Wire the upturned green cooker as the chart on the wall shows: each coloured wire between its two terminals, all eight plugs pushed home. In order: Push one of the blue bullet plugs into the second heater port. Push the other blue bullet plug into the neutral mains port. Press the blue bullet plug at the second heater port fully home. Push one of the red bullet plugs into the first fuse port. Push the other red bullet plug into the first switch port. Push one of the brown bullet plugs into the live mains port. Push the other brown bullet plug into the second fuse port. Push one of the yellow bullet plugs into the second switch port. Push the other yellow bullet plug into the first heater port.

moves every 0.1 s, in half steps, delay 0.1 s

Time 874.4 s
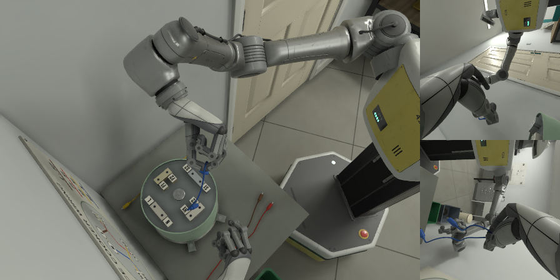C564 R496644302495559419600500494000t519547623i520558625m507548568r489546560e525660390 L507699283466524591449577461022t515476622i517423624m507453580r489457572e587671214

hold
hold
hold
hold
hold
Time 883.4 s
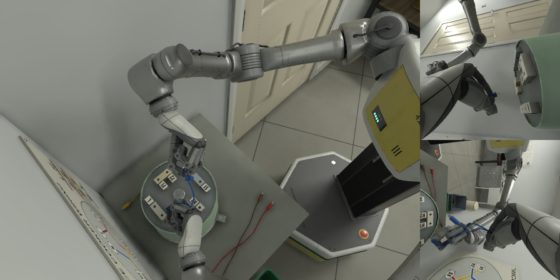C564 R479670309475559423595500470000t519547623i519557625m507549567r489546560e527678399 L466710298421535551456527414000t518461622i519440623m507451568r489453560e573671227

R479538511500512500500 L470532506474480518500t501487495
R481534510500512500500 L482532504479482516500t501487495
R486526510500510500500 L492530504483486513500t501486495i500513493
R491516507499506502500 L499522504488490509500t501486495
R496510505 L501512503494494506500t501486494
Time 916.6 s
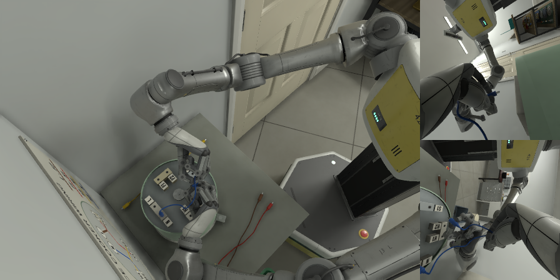C564 R486686310494559419600500492000t519547623i519558625m507548568r489547560e528685397 L487710316465506593415541466000t518460622i519438623m507451568r488453560e562687249

Rt501510496 Lt501487495
Rt501510496 Lt501487495
Rt501510496 L504498501498500499500t501487495
R502502501500504500500t501510496 L504500495495496502500t501487495
R500508500500508500500t501510496 L506504489489490507500t501487495
R497516497500512500500t501510496 L509506480484486509500t501487495
R495520496499516502500t501510496 L512504472481482512500t501487495
R495524496499518502500t501510496 L513506469478480513500t501487495
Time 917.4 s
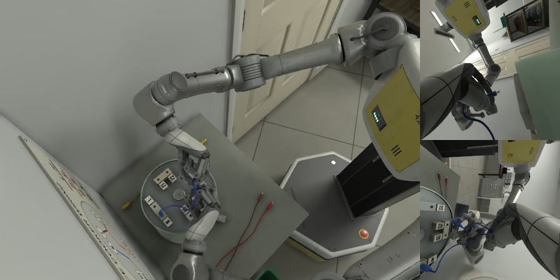C564 R485690309487559420599500484000t519547623i519558625m507548568r489547560e530690399 L487712312455514588417531453000t518460622i519438623m507451568r488453560e567682237

R496524499500518500500t501510496 L513508471478480513500t501488496i502513494
R498526499500518500500t501510496 L510512474478480513500t501488496
R498524499500518500500t501510496 L510516478478480513500t501487496
R498520499500514500500t501510496 L509518486481482510500t501487495
R500516500497512501500t501510496 L506518494484486509500t501487495
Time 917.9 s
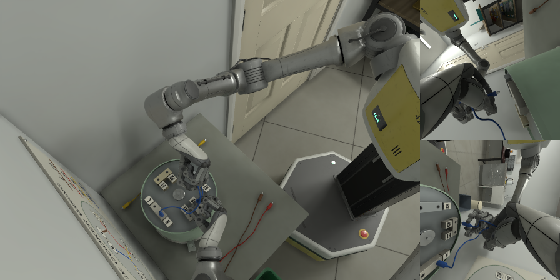C564 R483697308474559424595500468000t519547623i519558625m507548568r489547560e533698403 L489716305437523574426510434000t518460622i519438624m507451567r488453560e577676223

R500510500497508501500t501510496 L504514499489492507500t501487495
R499506502500506500500t501510496 L504508501494494504500t501487495
Rt501510496 Lt501487495
R504500501t501510496 L502498501t501487495
Rt501510496 Lt501487495
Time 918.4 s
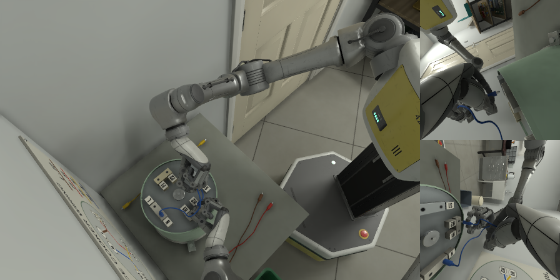C564 R483699308471559425593500463000t519547623i519558625m507548568r489547560e534701404 L489719304433525569429504430000t518460622i519438624m507451567r488453560e579676221

Rt501510496 Lt501487495
Rt501510496 Lt501487495
Rt501510496 Lt501487495
Rt501510496 L501498503t501487495
Rt501510496 Lt501487495
Rt501510496 L501498503t501487495
Rt501510496 Lt501487495
Rt501510496 Lt501487495
Rt501510496 Lt501487495
Rt501510496 Lt501487495
Rt501510496 Lt501487495
Rt501510496 Lt501487495
Rt501510496 Lt501487495
Rt501510496 Lt501487495
Rt501510496 Lt502483492i504517490m500500501
Rt501510496 L501502503t503471485i506527481r500501501e488496509
Rt501510496 L501504503t505465479i508532474e493500508
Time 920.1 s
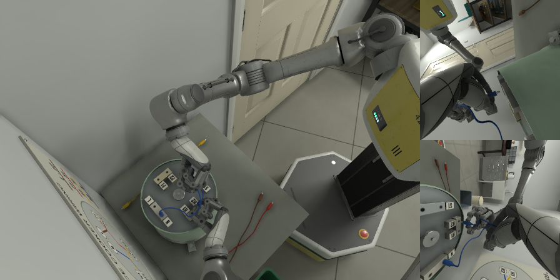C564 R483699308471559425593500463000t519547623i519558625m507548568r489547560e534701404 L488719304433525570429504430000t518460621i519439623m507451568r488453560e579675221

Rt501510496 L503504503t505465479i508532474
Rt501510496 L504506501t504465480i508533474r500499499
Rt501510496 L502506501t504466481m500500499
Rt501510496 L501506503t504466480i508534473
Rt501510496 L503506503t504466480
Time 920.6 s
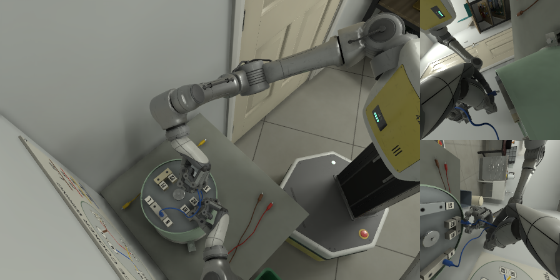C564 R483699308471559425593500463000t519547623i519558625m507548568r489547560e534701404 L488721304433525570429504430000t518458621i519438623m507451568r488453560e578677222

Rt501510496 L503506503t504466480
Rt501510496 L504508501t504466480
Rt501510496 L501508503t504466479i508533474
Rt501510496 L501510503t504466479
Rt501510496 L501512503t504466479
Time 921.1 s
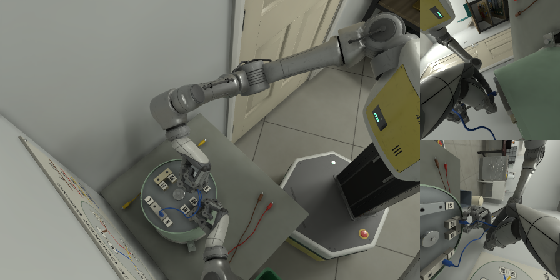C564 R483699308471559425593500463000t519547623i519558625m507548568r489547560e534700404 L488723304433525570429504430000t518458621i519439622m507451567r488453560e578678222

Rt501510496 L501514503t504466479
Rt501510496 L503514503t504466479
Rt501510496 L503516503t504466480
Rt501510496 L501516503t504466480
Rt501510496 L501518504t504466480i508533475
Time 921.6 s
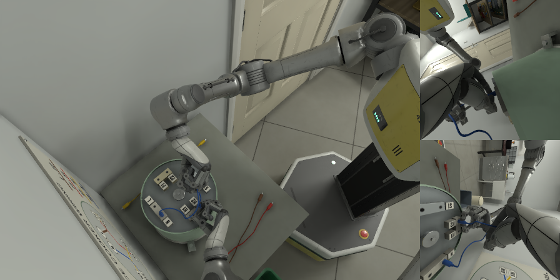C564 R483698308471559425593500464000t519547623i519558625m507548568r489547560e534700403 L489724304433524570429504430000t518458621i519439622m507451567r488453560e578679223

Rt501510496 L501520504t505466479
Rt501510496 L501524504t505466479
Rt501510496 L501526504t505466479
Rt501510496 L501498504t505466479
Rt501510496 Lt505466479
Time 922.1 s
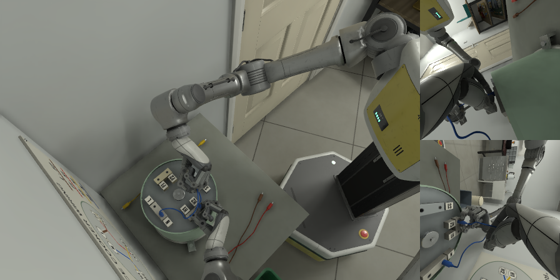C564 R483699308471559425593500463000t519547623i519558625m507548568r489547560e534700403 L489724304433525569429504430000t518458621i519439622m507451567r488453560e578679223

Rt501510496 Lt505466479
Rt501510496 L501498504t505466479
Rt501510496 Lt505466479
Rt501510496 Lt505466479
Rt501510496 L500498506t505466479
Rt501510496 L500496506t505466479
Rt501510496 Lt505466479
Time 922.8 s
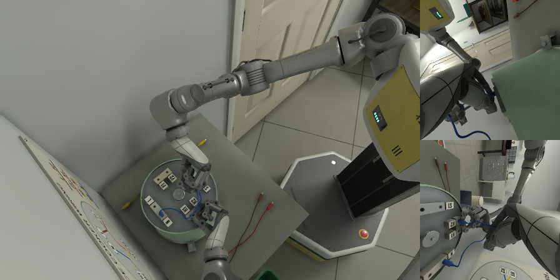C564 R483699308471559425593500463000t519547623i519558625m507548568r489547560e534700404 L489724304433525570429504430000t518458621i519439622m507451567r488453560e579679222

Rt501510496 Lt505466479
Rt501510496 Lt505466479
Rt501510496 Lt505466479
Rt501510496 Lt505466479
Rt501510496 Lt505466479
Rt501510496 Lt505466479
Rt501510496 Lt505466479
Rt501510496 Lt505466479
Rt501510496 Lt505466479
Rt501510496 Lt505466479
Rt501510496 Lt505466479
Rt501510496 Lt505466479
Rt501510496 Lt505466479
Rt501510496 Lt505466479
Rt501510496 Lt505466479
Rt501510496 Lt505466479
Rt501510496 Lt505466479
Rt501510496 Lt505466479
Rt501510496 Lt505466479
Rt501510496 Lt505466479
Rt501510496 Lt505466479
Rt501510496 Lt505466479
Rt501510496 Lt505466479
Rt501510496 Lt505466479
Rt501510496 Lt505466479
Rt501510496 Lt505466479
Rt501510496 Lt505466479
Rt501510496 Lt505466479
Rt501510496 Lt505466479
Rt501510496 Lt505466479
Rt501510496 Lt505466479
Rt501510496 Lt505466479
Rt501510496 Lt505466479
Rt501510496 Lt505466479
Rt501510496 Lt505466479
Rt501510496 Lt505466479
Rt501510496 Lt505466479
Rt501510496 Lt505466479
Rt501510496 Lt505466479
Rt501510496 Lt505466479
Rt501510496 Lt505466479
Rt501510496 Lt505466479
Rt501510496 Lt505466479
Rt501510496 Lt505466479
Rt501510496 Lt505466479
Rt501510496 Lt505466479
Rt501510496 Lt505466479
Rt501510496 Lt505466479
Rt501510496 Lt505466479
Rt501510496 Lt505466479
Rt501510496 Lt505466479
Rt501510496 Lt505466479
Rt501510496 Lt505466479
Rt501510496 Lt505466479
Rt501510496 L501498503t505466479
Rt501510496 Lt505466479
Rt501510496 Lt505466479
Rt501510496 Lt505466479
Rt501510496 Lt505466479
Rt501510496 L501498503t505466479
Rt501510496 Lt505466479
Rt501510496 Lt505466479
Rt501510496 Lt505466479
Rt501508497i502490495 Lt503476488i505524486
Rt499496501i500502500m500500502r500499503 Lt500494498i501506498
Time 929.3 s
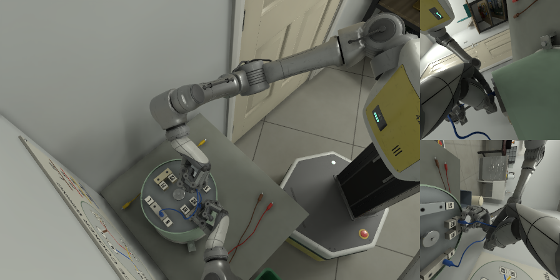C564 R483699308471559425593500463000t519547623i519558625m507548568r489547560e534700404 L489724304433525570429504430000t518458622i519439622m507451567r488453560e579679222

Rt496478505i498521505m500499505r500499506 Lt500501500i500499500
Rt494465506i497531505m500499511r500497508 L501498503
Rt495471504i498527504r500497508 Li500500499
Rm499500506r500499505 Lt500500499i500500499
Rt499494500m499500503r500500503 Lt500503500i500497500
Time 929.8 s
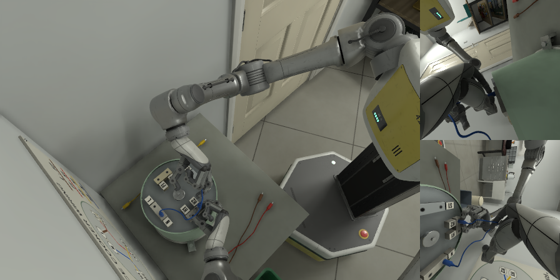C564 R483699308471559425593500463037t513515629i517588630m507547578r489543570e534700404 L489724304433525570429504430000t518460622i519436623m507451567r488453560e579679222

Rt500498500 Lt499509500i499492500m500501505r500502504
Rt500499500 Lt498511501i498490501m500502508r501503507
Lt499507501i499495501m500501509r501503507
Lt500502500m500500507r500501506
Li500502500r500500504
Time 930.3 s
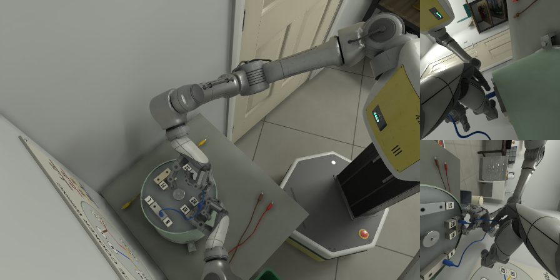C564 R483699308471559425593500463040t513512629i517590631m506547581r489543571e534700404 L489724304433525570429504430014t516470622i518427623m507453576r489456567e579679222

Li500501500m500500503r500500503
hold
L504494499
L511484493
L523470485
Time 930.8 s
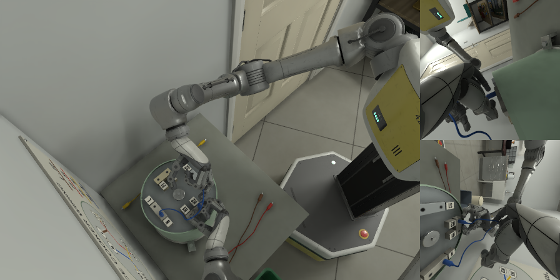C564 R483699308471559425593500463040t513512629i517590631m506547581r489543571e534701404 L489723303433525569429504430013t516470622i518428624m507453580r489457571e580678221

L534456472
R504498501 L541448462
R504500501 L545444459
R506500502 L541444462
R508502503 L536450466
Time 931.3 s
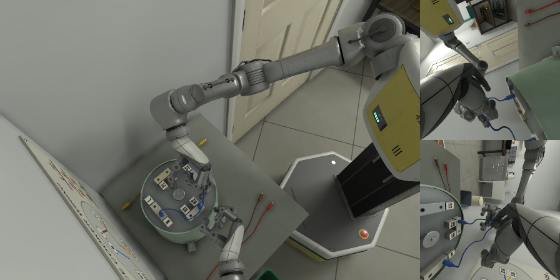C564 R483699308471559425593500464040t513512629i517590631m506547581r489543571e534701404 L500709293432525569429504429013t516470622i518428624m507453580r489457571e591668210

R511502506 L531458473
R513502511 L524468481
R515500516 L515478488
R517498523 L508488496
R519494530
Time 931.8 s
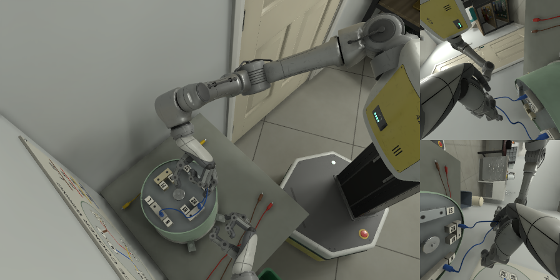C564 R486700311470559425593500463040t513512629i517590631m506547581r489543571e536704407 L505702288433525569429504430013t516470622i518428624m507453580r489457571e597663206

R521488537
R521484542
R520480545
R520478545
R519476543
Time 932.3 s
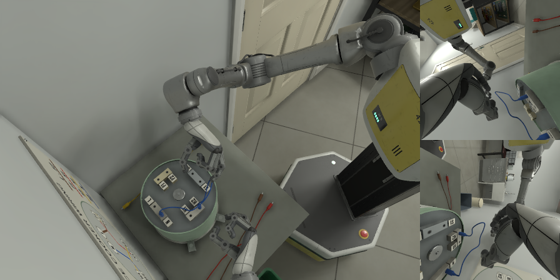C564 R491695322470559425593500463040t513512629i517590631m506547581r489543571e537706416 L505702288433525570429504430013t516470622i518428624m507453580r489457571e597663206

R516478538
R513480530
R508486520
hold
hold
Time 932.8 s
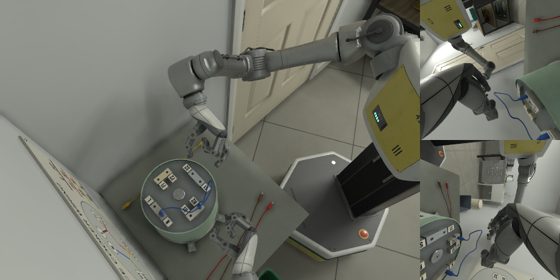C564 R494691328470559425593500463040t513512629i517590631m506547581r489543571e538706421 L505702288433525570429504430013t516470622i518428624m507453580r489457571e597664206

R502498501
hold
Rt501503498i500497498 L504500501499498497500
Rt502506494i500494494 L507506505499496491500e499492502
Rt502509493i500491493 L512512507499492485500
Rt502508496i500496497 L516520510500488477500
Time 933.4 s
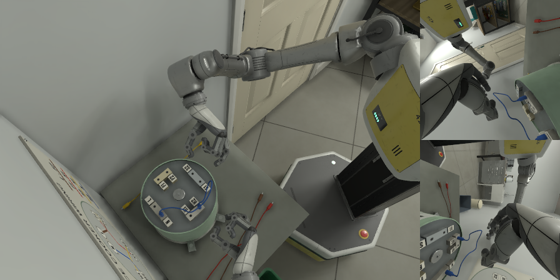C564 R494691328471559425593500463033t514516625i517585626m506547581r489543571e538706421 L505704288432528568431507428013t516470622i518428624m507453580r489457571e598662206

Rt500501502i500498501m500500499r500500499 L519526511500486470500
Rt499496502i500500499r499500500 L521528512501484468500
Rt500498499i500497499r499500500 L522528510501484467500
Rt501502497r500500501 L520530509500484466500
Rt501504498i500497500m500500501r501500500 L519528511499484468500
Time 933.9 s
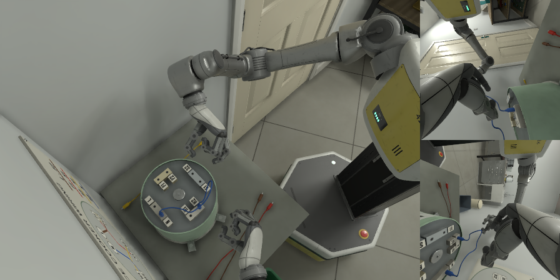C564 R494691328471559425593500463029t514518623i517580624m506547580r488543571e538706421 L510712290434548559447526419013t516470622i518428624m507453580r489457571e600661205

Rt501504500 L519528511501484468500
L520528509501486468500
Rt500502500 L520530509499486468500
Rt500500499i500499500 L519530511499484468500
Rt500501500 L519528511501484467500
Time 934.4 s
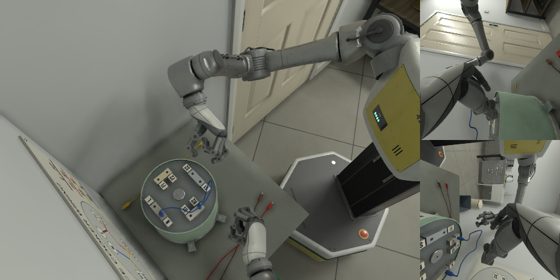C564 R494691328471559425593500463023t515523622i517578624m506547581r490543571e538706421 L516722292444567549469539413013t516470622i518428624m507453580r489457571e600661204

Rt500501500 L519528511501484467500e487492506
L521528512499484468500
L521528512499484468500
L521528512499486468500
L519528511501486468500
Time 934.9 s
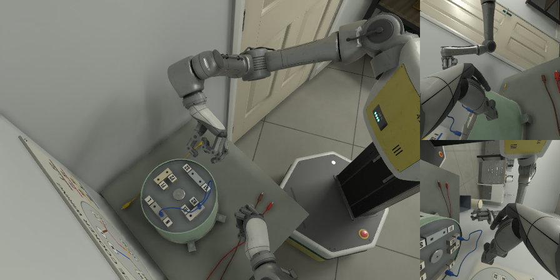C564 R494691328471559425593500463022t515524622i517577624m506547581r490543571e538706421 L521731295461582543496545411013t516470622i518428624m507453580r489457571e598658206

L521528514501484468500
L522528514499484468500
L521528514499484468500
L521528514499484468500
L522528514501484468500
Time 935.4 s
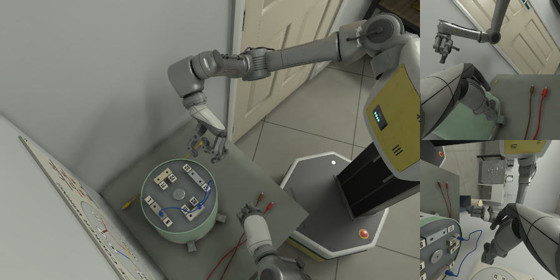C564 R494691328471559425593500463022t515524622i517577624m506547581r490543571e538706421 L527740298482591538524542412013t516470622i518428624m507453580r489457571e594658208

L522528514501484468500
L521530512499484468500
L521530514499486468500
L520530516500484466500
L521530514499484468500
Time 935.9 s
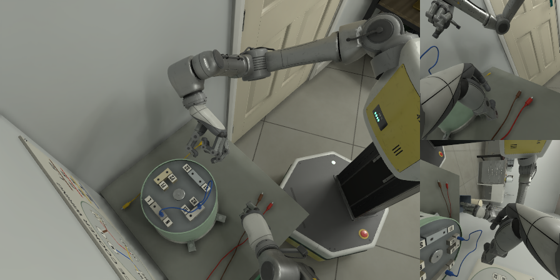C564 R494691328471559425593500463022t515524622i517577624m506547581r490543571e538706421 L534750301508592538551529419013t516470622i518428624m507453580r489457571e589658211

L521530514501484468500
L521532514501484468500
L520534516499484468500
L516532514499486468500
L513530511499488472500
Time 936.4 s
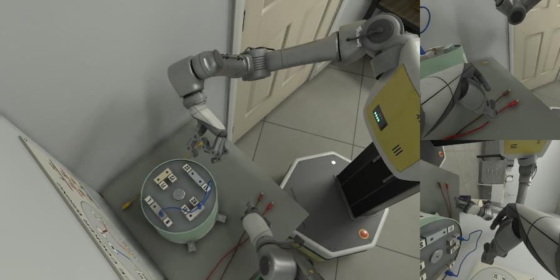C564 R494691328471559425593500463022t515524622i517577624m506547581r490543571e538706421 L540758305528587541567513427013t516470622i518428624m507453580r489457571e582659217

L511526510500488477500
L508520507500490483500
L505514504500494489500
hold
hold
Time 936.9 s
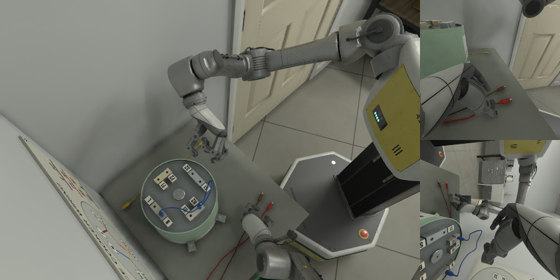C564 R494691328471559425593500463022t515524622i517577624m506547581r490543571e538706421 L542764307539581544574500433013t516470622i518428624m507453580r489457571e578661220

L511506510
L522516521
L532526531
L534532536
L527532531
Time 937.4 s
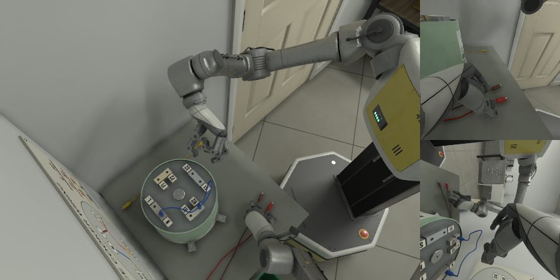C564 R494691328471559425593500463022t515524622i517577624m506547581r490543571e538706421 L547768312540581544574500433013t516470622i518428624m507453580r489457571e581670219

L518528519500498500500
L510520508
L505512504
hold
Lt500500501
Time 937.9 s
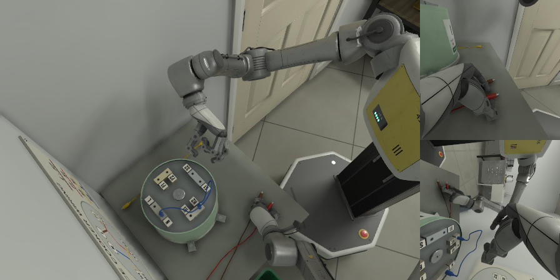C564 R494691328471559425593500463022t515524622i517577624m506547581r490543571e538705421 L550774315539581544575500433013t516470621i518429623m507453580r489457571e583677219

hold
hold
Lt500499501i500502501
Lt500496501i500504501
Li501505500
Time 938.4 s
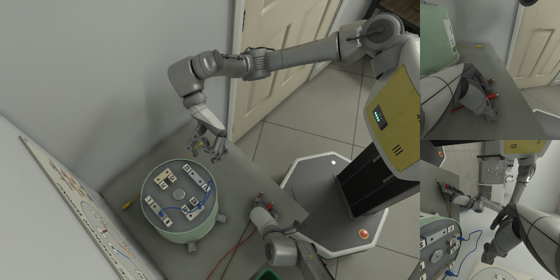C564 R494691328471559425593500463022t515524622i517577624m506547581r490543571e538706421 L550774315539581544575500433012t516470622i518430624m507453580r489457571e582677219

Lt501496500i501505500
Lt501495500i501505500
Li500505500
Li500505500
Lt500496500i500505500
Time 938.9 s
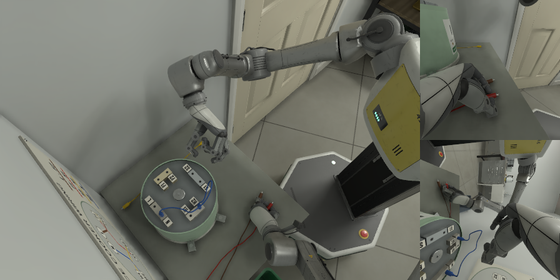C564 R494691328471559425593500463022t515524622i517577624m506547581r490543571e538706421 L550774315539581544575500433002t517463622i519437624m507453580r489457571e582677219

Lt500499500i500501500
Lt500497499i500503498m500500499r500500499
Lt500494498i501505497m500500496r500500497
Lt500493498i501507497
Lt500493498m500500496r500500497
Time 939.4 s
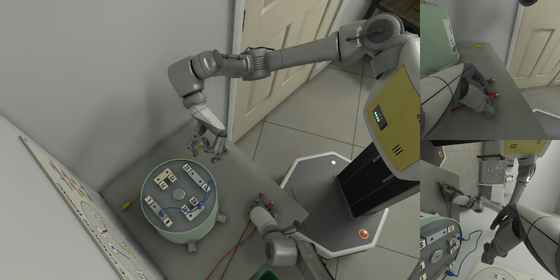C564 R494691328471559425593500463022t515524622i517577624m506547581r490543571e538706421 L550774315539581544575500433000t518462622i519439623m507453577r489457568e583678219

Lt500493498m500500497r500500497
Lt500493498m500500497r500500497
Lt500493498m500500497r500500497
Lt500493498m500500497r500499497
L502494501499502502500
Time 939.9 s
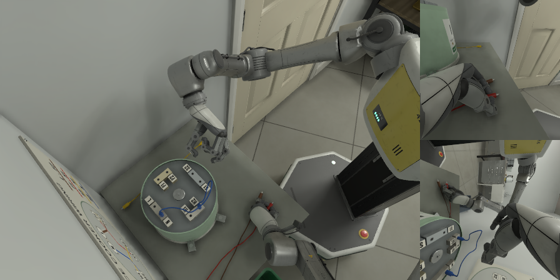C564 R494691328471559425593500463022t515524622i517577624m506547581r490543571e538705421 L550774315539581544575500433000t518462621i519440623m507453572r489456564e583678219

L500474500496504505500t500493498m500500497r500499497
L497454501494504511500t500495499i501505498r500499498
L494444500491508520500t500496499i501503498m500499498r500499499
R506498502 L492442497488514528500t500497499i501502499m500499500
R508504501 L489440496487514531500i500503499m500499501r500500501
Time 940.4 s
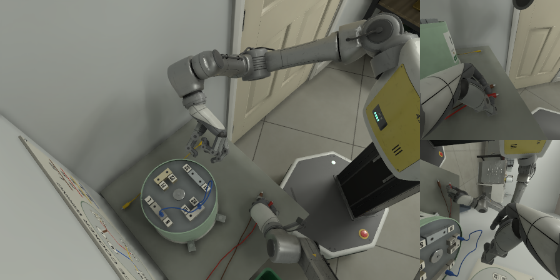C564 R494691328471559425593500464022t515524622i517577624m506547581r490543571e538706421 L548764315532587537571504429000t518462622i519439623m507452569r489455561e585670215

R510510502 L484442496487514531500t500497499i500503499m500500502r500500502
R516514502 L481444495487514531500m500500502
R519518505497500501500 L479444494487514531500
R521520507 L477444494487514531500m500500501r500500501
R522518510 L477446492487514529500
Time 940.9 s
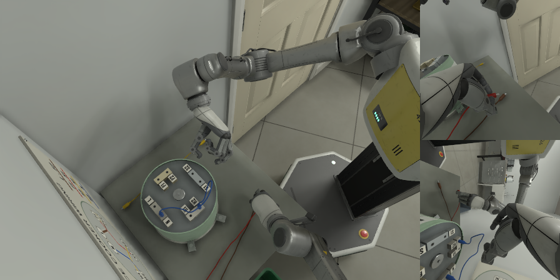C564 R498696329470558424593500463022t515524622i517577624m506547581r490543571e541710424 L541748312505598521556515419000t518462622i519439624m507452571r489455563e588661212

R522518510497502501500 L476446491487514529500
R519518511 L474446490485514531500
R519518511 L473446492485514531500
R521518512 L476446491487512531500
R521518512498500499500 L476448489487512531500
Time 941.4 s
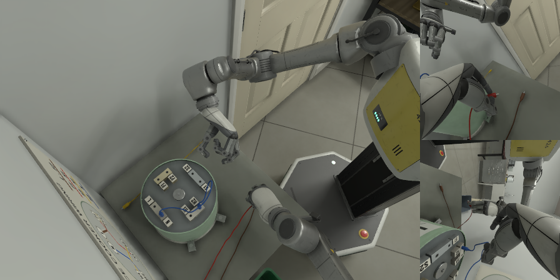C564 R502701331469557424593500462022t515524622i517577624m506547581r490543571e546716428 L533735309481598510542517411000t518462622i519439624m507452571r489455564e590651211

R519518511497500501500 L477446492487514531500
R519518511497500501500 L479446493487514529500
R519518511 L479448493487514531500
R522518510 L481448493485514531500
R521520507497500501500 L485448495485514531500
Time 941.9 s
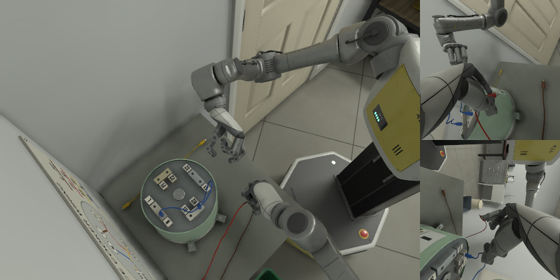C564 R508707334469556423593500462022t515524622i517577624m506547581r490543571e552721431 L525719306451587501523514404000t518462622i519439624m507452571r489455564e593644210

R521520507 L491450497487514531500
R521518507 L495450496487512531500
R522520504500502500500 L499452497487512529500
R521520501 L502454501488512528500
R520520499497500501500 L502462501489510524500
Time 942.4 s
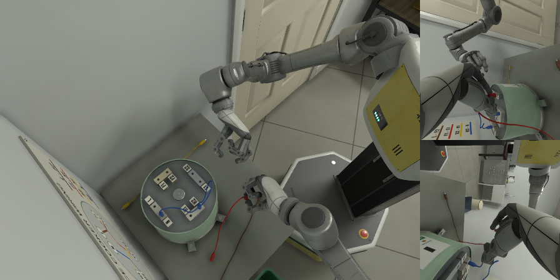C564 R513712336467554423592500461022t515524622i517577624m506547581r490543571e558727434 L523706305430572499509507401000t518462622i519439624m507452571r489455564e597640208

R519518494 L502470501491508518500
R519518490 L504476501493508514500
R518516485497500501500 L504478501495506513500
R515514482 L503478499497504509500
R514514479 L503478499
